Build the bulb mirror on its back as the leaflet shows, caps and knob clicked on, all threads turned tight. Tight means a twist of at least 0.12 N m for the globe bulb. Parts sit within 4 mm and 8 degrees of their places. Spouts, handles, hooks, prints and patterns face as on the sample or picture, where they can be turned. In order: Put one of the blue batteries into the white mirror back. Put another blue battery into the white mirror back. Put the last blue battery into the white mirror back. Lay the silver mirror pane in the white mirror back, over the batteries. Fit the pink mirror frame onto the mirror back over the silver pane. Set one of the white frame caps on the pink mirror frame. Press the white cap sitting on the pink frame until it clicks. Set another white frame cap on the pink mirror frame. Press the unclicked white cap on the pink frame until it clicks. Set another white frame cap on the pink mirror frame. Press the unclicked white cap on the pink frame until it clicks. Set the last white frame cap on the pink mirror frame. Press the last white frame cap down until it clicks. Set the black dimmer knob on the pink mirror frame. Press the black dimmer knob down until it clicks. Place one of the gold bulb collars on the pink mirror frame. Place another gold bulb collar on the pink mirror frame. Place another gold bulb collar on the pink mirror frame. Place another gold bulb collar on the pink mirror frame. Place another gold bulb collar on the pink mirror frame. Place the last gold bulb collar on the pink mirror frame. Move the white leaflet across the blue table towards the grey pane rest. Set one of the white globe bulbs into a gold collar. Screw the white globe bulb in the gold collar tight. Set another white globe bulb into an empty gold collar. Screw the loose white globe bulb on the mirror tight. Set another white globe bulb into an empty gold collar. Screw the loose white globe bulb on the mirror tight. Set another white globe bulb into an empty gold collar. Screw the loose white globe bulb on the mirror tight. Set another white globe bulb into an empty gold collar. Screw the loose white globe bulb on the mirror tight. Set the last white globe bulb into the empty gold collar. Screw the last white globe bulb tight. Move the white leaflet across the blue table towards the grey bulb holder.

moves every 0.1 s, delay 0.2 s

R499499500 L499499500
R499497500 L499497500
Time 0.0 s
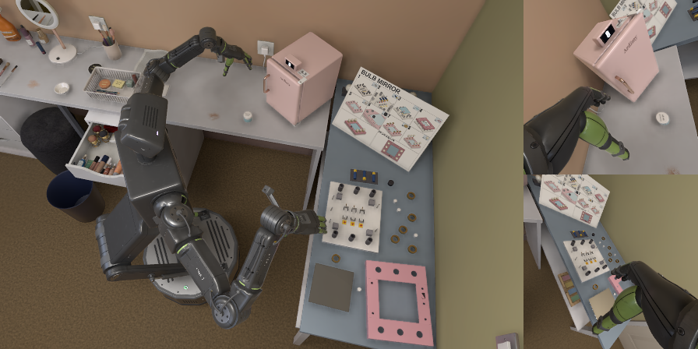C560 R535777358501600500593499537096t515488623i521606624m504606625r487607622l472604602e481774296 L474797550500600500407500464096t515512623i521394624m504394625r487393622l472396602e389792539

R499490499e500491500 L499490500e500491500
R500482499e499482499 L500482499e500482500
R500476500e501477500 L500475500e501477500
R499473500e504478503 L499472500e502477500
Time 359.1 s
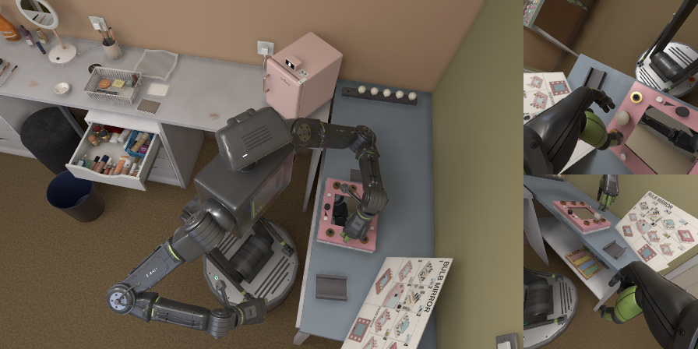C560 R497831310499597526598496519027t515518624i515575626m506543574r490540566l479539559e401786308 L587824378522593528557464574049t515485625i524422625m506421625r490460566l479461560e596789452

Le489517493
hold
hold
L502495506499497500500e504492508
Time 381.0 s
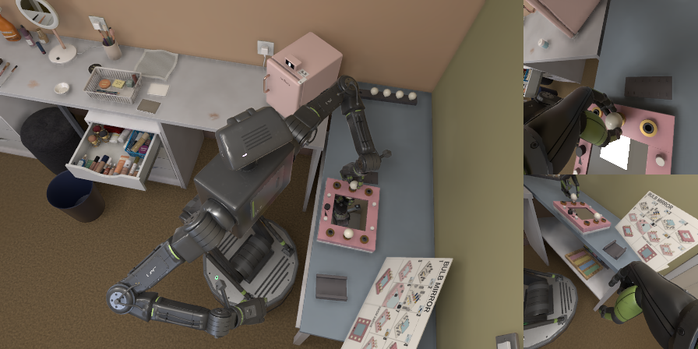C560 R496830310499597526598496519027t515518624i515575626m506543574r490540566l479539559e401786308 L599838432519593470548464420030t516477624i524432625m507431625r490457556l478459551e579765492

L499500496500448500500t500504500r500501504l500501503e495509502
L498500496500446500500t499502500r500501507l501502506e493507504
L499500495500446500500m500499501e491507506
L500499495500447500500r500501504l500500503e490508505
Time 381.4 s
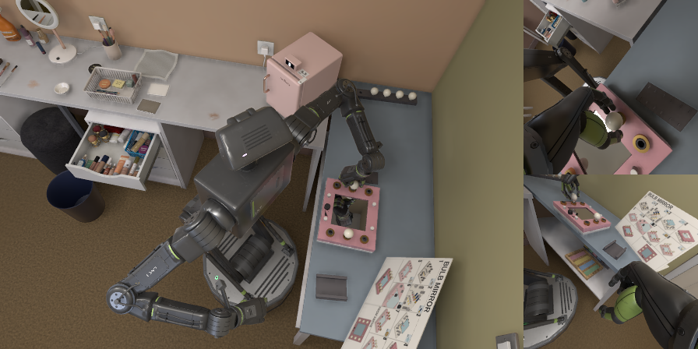C560 R497830310499597526598496519027t515518624i515575626m506543574r490540566l479539559e401786308 L598838431533593486586464464041t516482624i524426625m507425625r490459559l478459553e577769492

L501499495500446500500i500499500r500500502l500500502e486512506
L502499496500446499500r500500502l500500502e482516507
L503500496500447499500
L503500496500447500500
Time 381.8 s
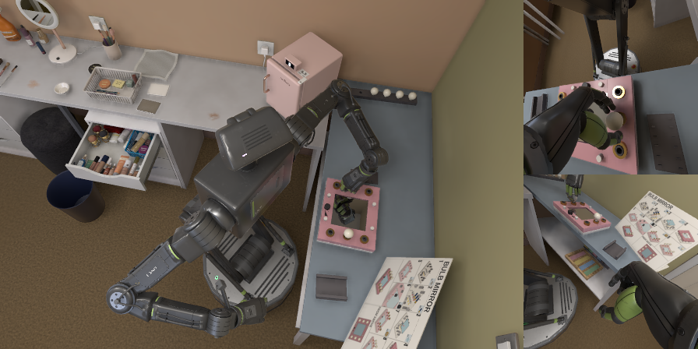C560 R497830310499597526598496519027t515518624i515575626m506543574r490540566l479539559e401786308 L598838430532594515586465538043t515483624i524425625m507424626r490460564l478460558e573773494

L504499497500447500500
L504499498500447500500
L504499499500446500500
L504499500500446499500
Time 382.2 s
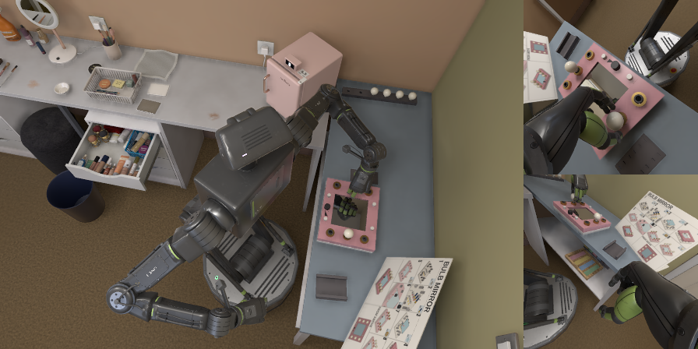C560 R497830310499597526598496519027t515518624i515575626m506543574r490540566l479539559e401786308 L599838430512593533532464588043t515483624i524424625m507424626r490459566l479460559e564782496

L505499500501446499500
L504499501501447500500e482524492
L504499501500447500500e482525490
L503500502500447500500
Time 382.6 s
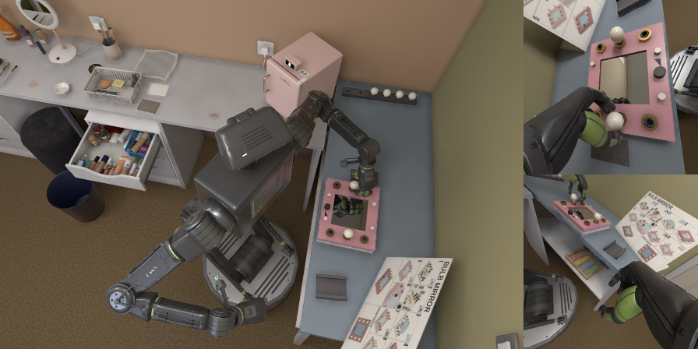C560 R496830310499597526598496519027t515518624i515575626m506543574r490540566l479539559e401786308 L600838430484593532459464584043t515483624i524424625m507424626r490459566l479460559e555790496

L502499503500447500500
L502499503500449500500
L501499502500461500500
L500500501501475500500
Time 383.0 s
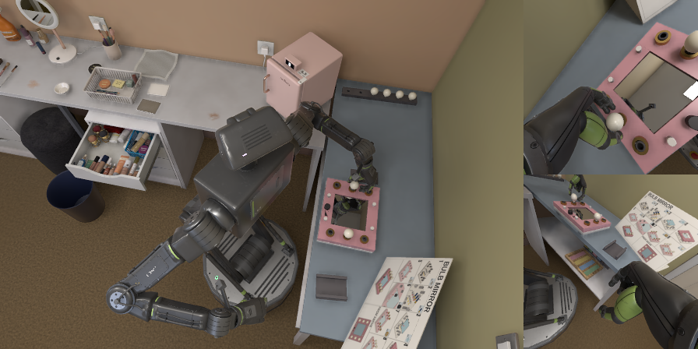C560 R496830310499597526598496519027t515518624i515575626m506543574r490540566l479539559e401786308 L600838431466593511411464529043t515483624i524424625m507424626r490459566l479460559e548801490

L500500500501488500500
L501500500
hold
hold
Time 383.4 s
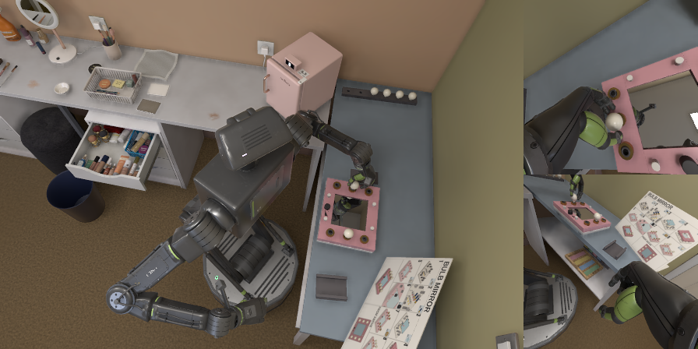C560 R496830310499597526598496519027t515518624i515575626m506543574r490540566l479539559e401786308 L600838431464593496407464490043t515483624i524424625m507424626r490459566l479460559e546807485

L500499500500501500500t500494500i500505501m500507500
L500500500500503500500t500498500i500500501m500501500
L501500500500505500500t500492499i499504500m500504499r500500499
L501500500500507500500t500495500i500507500m500506500r500500501
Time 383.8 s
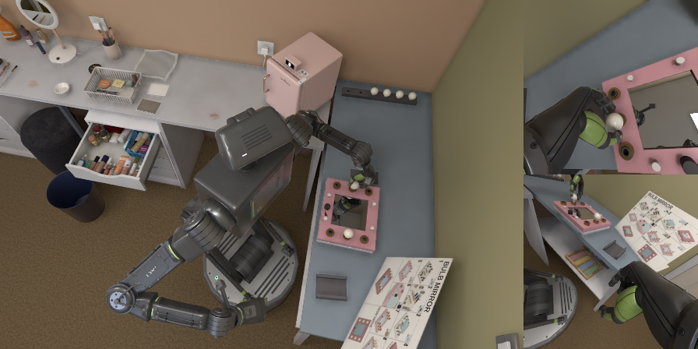C560 R496830310499597526598496519027t515518624i515575626m506543574r490540566l479539559e401786308 L600838431464593496407464490041t515481625i524425625m507426626r490459566l479460559e546806486

L501500499500515500500t500501500m500505500
L501500498500526500500i500506500m500505500r500500501
L500501497500540500500t499494499i500502499m500502499
L498500496500552501500t500485497i499504498m499504498r500500497l500500498
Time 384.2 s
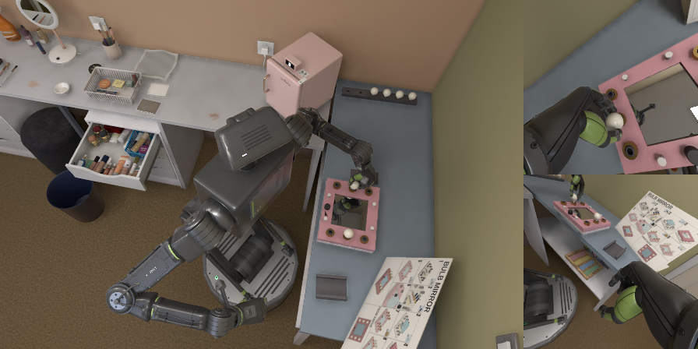C560 R496830310499597526598496519027t515518624i515575626m506543574r490540566l479539559e401786308 L600838431464593503407464507032t516479625i524432626m507432626r490460566l479460559e547805487

L497500496500557501500t501478495i499507497m499506497
L497500496499557500500i499509498m500507497r500500497l501500497
L496500497499558500500m500508498r500500497e518477508
L496500498500558500500l501499498e520478505
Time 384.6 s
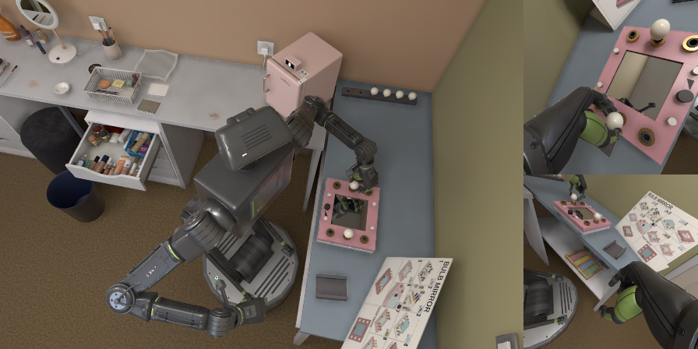C560 R496830310499597526598496519027t515518624i515575626m506543574r490540566l479539559e401786308 L600838430476593528439463570029t516476624i524433625m506433625r490460564l478460557e552794494

L495500499500558501500t500482495r500500497l500500498e522478502
L495501500500558501500m500508497r500500497l500500498
L496501502500558501500
L496500503499558500500r500499497l500499498
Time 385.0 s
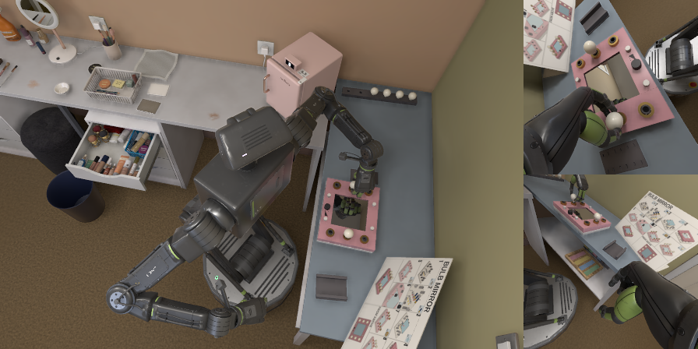C560 R496830310499597526598496519027t515518624i515575626m506543574r490540566l479539559e401786308 L599838430505593536514464592028t516476624i524433625m506433625r490460561l479460555e561784496

L496500504499558500500
L497500505500559501500
L498500505501559501500r499499498l500499499e519484492
L499500505500558500500
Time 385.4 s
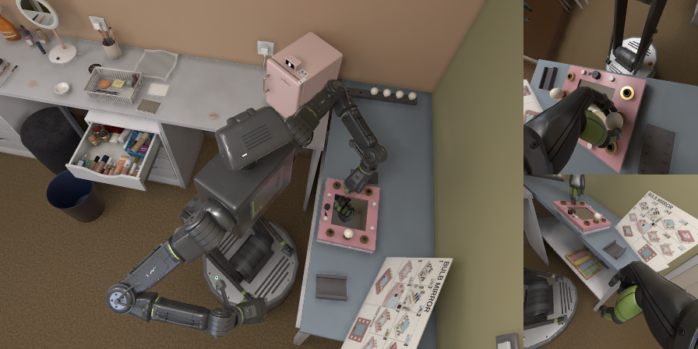C560 R496830310499597526598496519027t515518624i515575626m506543574r490540566l479539559e401786308 L598838430531593519579464549028t515476624i524433625m506433625r491459557l479459552e571774495

L500500505500558500500
L502500506500558501500
L503500505500559501500
L503500504500556500500t503481495r500499500l500500499
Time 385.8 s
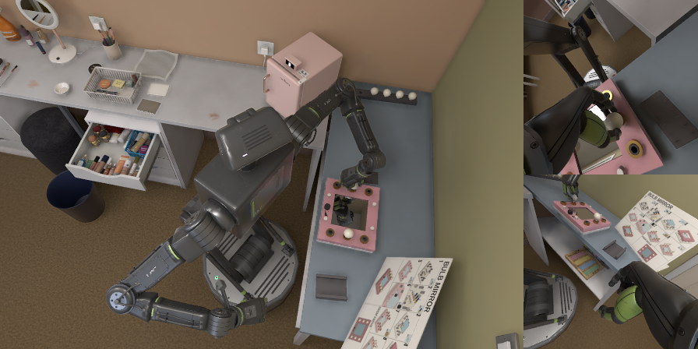C560 R497830310499597526598496519027t515518624i515575626m506543574r490540566l479539559e401786308 L598838431535593493591464480028t515477624i524434625m506433625r490458556l478458551e577768493

L502500503500542500500
L502500502500526500500
L501500501500512500500
hold
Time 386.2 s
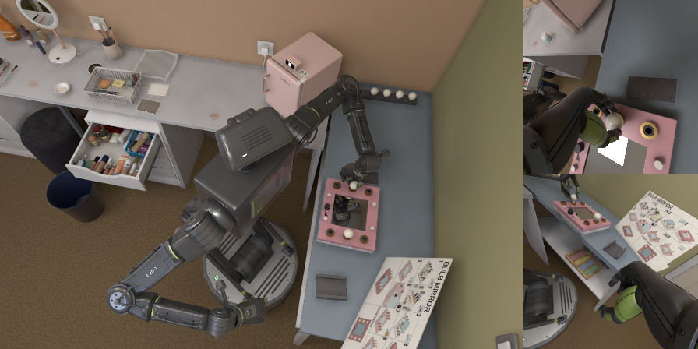C560 R496830310499597526598496519027t515518624i515575626m506543574r490540566l479539559e401786308 L598838432518593469548464420028t515477624i524434625m506433625r490457556l478458551e579764492

hold
L500499500500498500500t501485497i499506498m500505498
L500499500500496500500t500495499i500502499m500502499
L500500499500489500500t500501500i500499500m500499500
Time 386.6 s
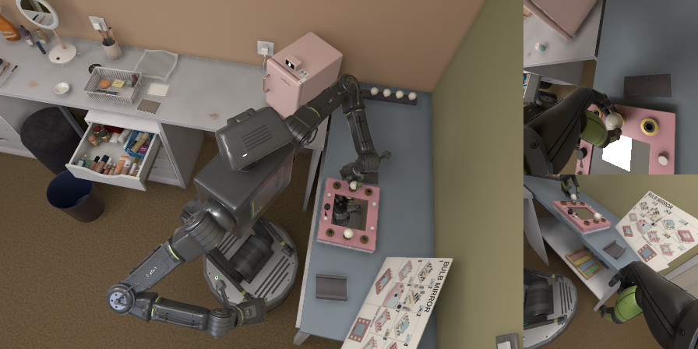C560 R496830310499597526598496519027t515518624i515575626m506543574r490540566l479539559e401786308 L599838432516593468542464417028t515477624i524434625m506433625r490457556l478458551e580763492

L499499498500480500500t500503500i500497500m500497500e497512500
L498499497500465500500t501505500i500495500m500495500
L498500496500452500500t501506500i499491500m500492500r500501502l501501504
L498500496500447500500t500502500i500493500m500494500r500502506l500501503
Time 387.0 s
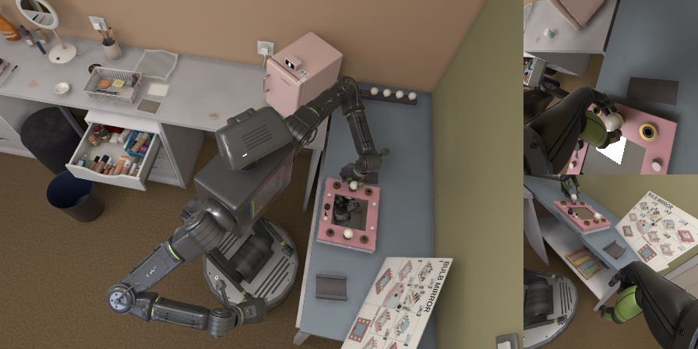C560 R497830310499597526598496519027t515518624i515575626m506543574r490540566l479539559e401786308 L598838432523593473560464428034t515480624i524431625m506431625r490457556l478458551e579766492

L498500495500447500500i500497500m500497500r500501504l501502505e494506503
L500499495500446500500l500501503e492506505
L500499495500446500500t500499500r500500502e489507507
L501500496500446499500l500500502e486510507
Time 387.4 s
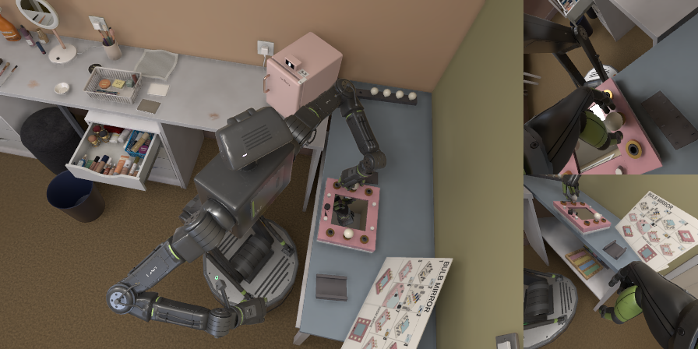C560 R497830310499597526598496519027t515518624i515575626m506543574r490540566l479539559e401786308 L598838431535593497593465491044t515483624i524424625m507424625r490459561l478460555e577769492

L502500496500447499500r500500502
L503499496500446500500r500500502l501500502
L503499496500446500500r500500502
L504500497500446500500r500500502l500500502
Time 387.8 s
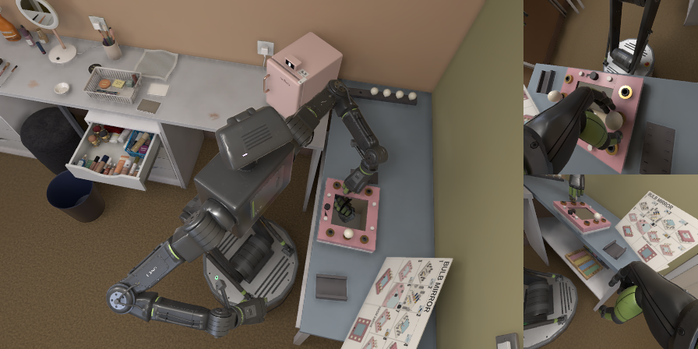C560 R497830310499597526598496519027t515518624i515575626m506543574r490540566l479539559e401786308 L599838430529593521576464554043t515482624i524425625m507424625r490459563l478461557e571774495

L504499498500447499500l500500501
L504499499500447499500r500501501
L504499499500447500500r500501501
L504499500500446500500e479524496
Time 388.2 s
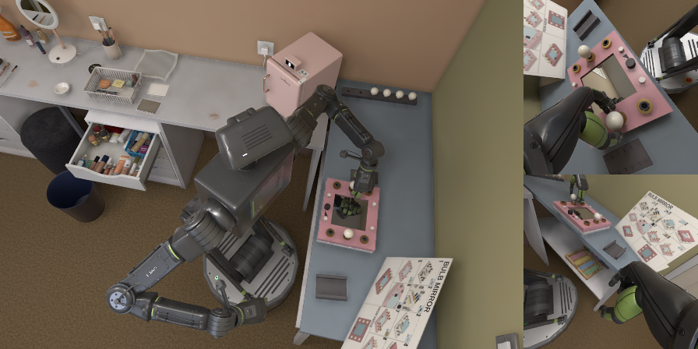C560 R497830310499597526598496519027t515518624i515575626m506543574r490540566l479539559e401786308 L600838430502593536505464593043t515482624i524425625m507424625r490459565l478461559e562782497

L504499501500446500500
L504500502500446500500
L503499502501446500500
L502499503501447500500
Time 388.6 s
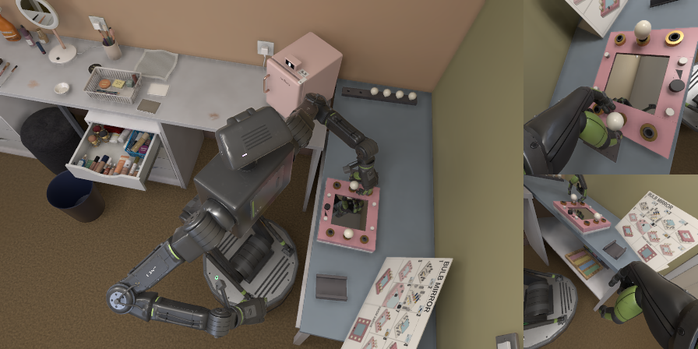C560 R496830310499597526598496519027t515518624i515575626m506543574r490540566l479539559e401786308 L600838431475593526436464568043t515482624i524425625m507424625r490460566l478461559e553792495

L502499503500449500500
L501500502500461500500
L500500501500475500500
L500500500500488500500
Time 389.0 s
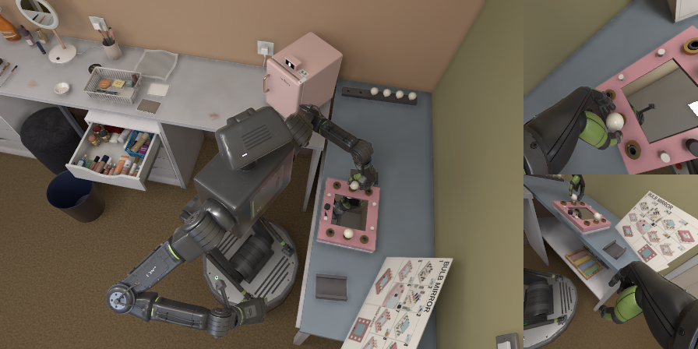C560 R496830310499597526598496519027t515518624i515575626m506543574r490540566l479539559e401786308 L600838431464593501407464505043t515482624i524425625m507424625r490460566l478461559e547802489

hold
hold
L501499500501501500500t500494500i500506500m500505500
L500499500501503500500t500498500i499501500m499500500
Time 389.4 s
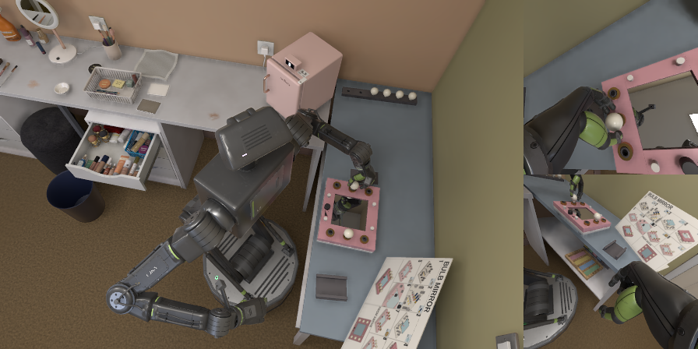C560 R496830310499597526598496519027t515518624i515575626m506543574r490540566l479539559e401786308 L600838431464593495407464490043t515482624i524425625m507424625r490460566l478461559e546806487

L500500499500505500500t500493499i499503499m500503499r500500499l501500499
L500500499500508500500t500501500i500505500m500504500r500500501l501500500
L501500499500515500500i500504500m500509500r500500501
L501500498500525500500i500503501m500503501
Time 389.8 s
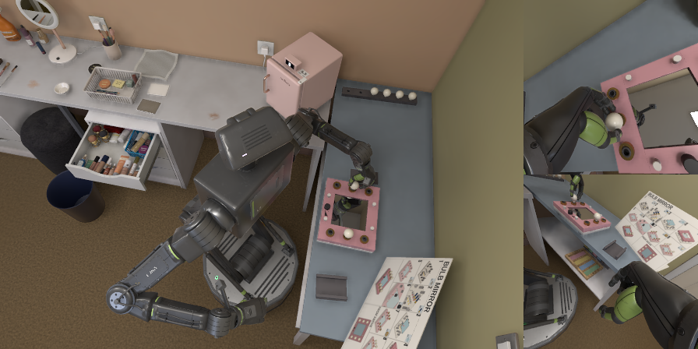C560 R496830310499597526598496519027t515518624i515575626m506543574r490540566l479539559e401786308 L600838431464593497407464493037t515479624i523427625m506426625r490460566l479461559e547805487

L500500497500540501500i500504500m500504500
L498500495500552501500t500494499i500502499m500501499r500500499
L497500495500557500500t500487498i499504499m500505498r500500497l500500498
L496500496500557500500t501481496i499507498m500507497
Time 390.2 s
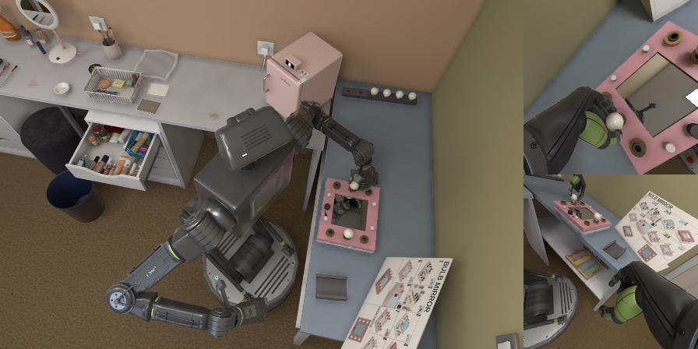C560 R496830310499597526598496519027t515518624i515575626m506543574r490540566l479539559e401786308 L600838431467593515415464538032t515480624i524433626m506433625r490460567l479461559e549799491

L495500497500557500500i499508498r500500497l500500497e518477507
L495500498500558501500t501482496i499510498m500509498r500500497e520479503
L495500499500559501500r500500497l501500498
L495500500499558501500t502482496m500509497r500500497l501499498
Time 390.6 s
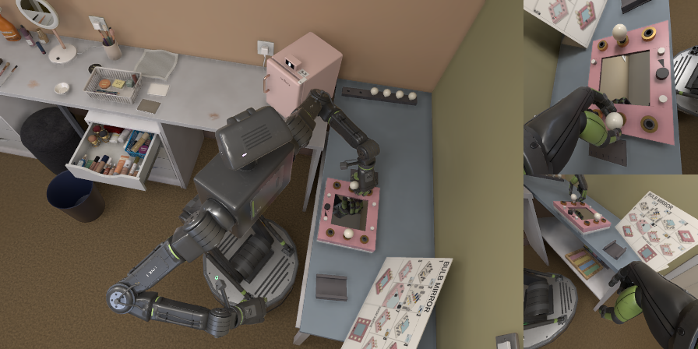C560 R496830310499597526598496519027t515518624i515575626m506543574r490540566l479539559e401786308 L599838430490593535473463589029t515477624i523433625m506433625r490460563l479460557e557788496

L495500502499557501500r500500497l500499498
L496500503500558500500
L497500504500558500500i499508497r500499497l500500498
L497500505500558501500
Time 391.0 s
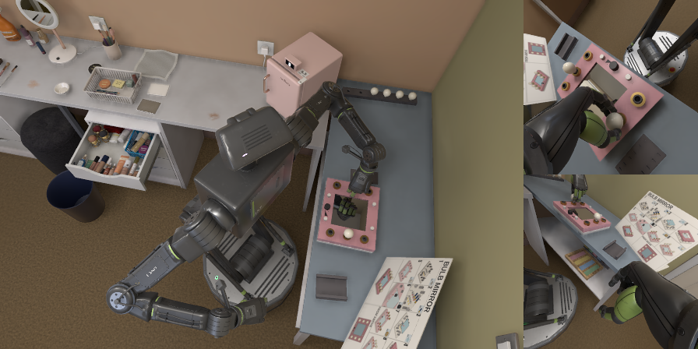C560 R497830310499597526598496519027t515518624i515575626m506543574r490540566l479539559e401786308 L598838430520593530551464578028t515477624i523434625m507434625r490460560l479460554e567778496

L498500505500558501500e516487492
L499500505500559501500i499508498r500499499l500499499e511495493
L501500505500558501500e508498495
L502500505500558501500e506498496
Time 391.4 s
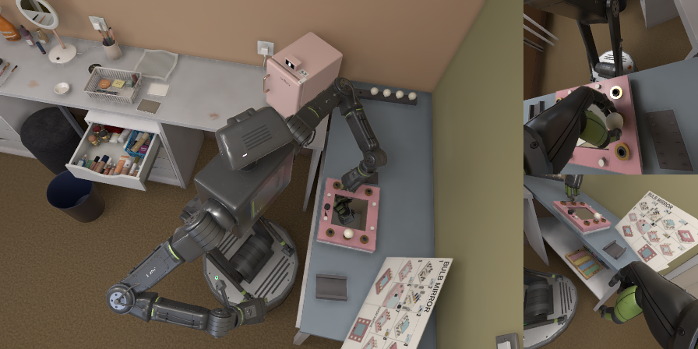C560 R497830310499597526598496519027t515518624i515575626m506543574r490540566l479539559e401786308 L598839431536593505593464511028t515477624i524434625m507434625r490459557l479460552e576769494

L503500505500558500500m499508497r499499499l500499499e504496498
L503500504500555500500e503493499
L503500502500541501500e502493501
L502500501500526501500
